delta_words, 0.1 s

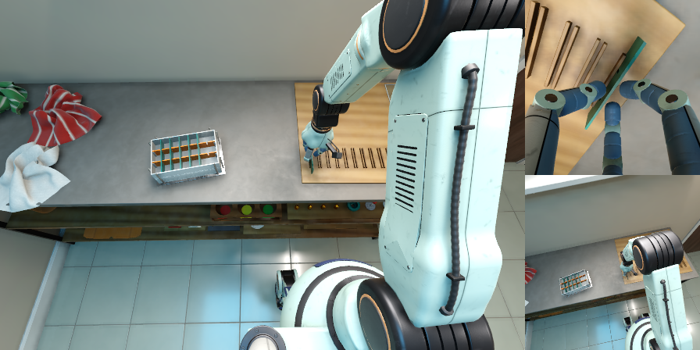R 165 695 415, -1 100 -1, -100 -1 0, 17, tips 0 -16 147, 14 9 147, -14 8 147. Base. Camera 739, 0 90 43, 100 0 0

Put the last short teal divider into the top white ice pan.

R down 5 tipaway 0 close 10t500505500i496497500m504497500 B500500500
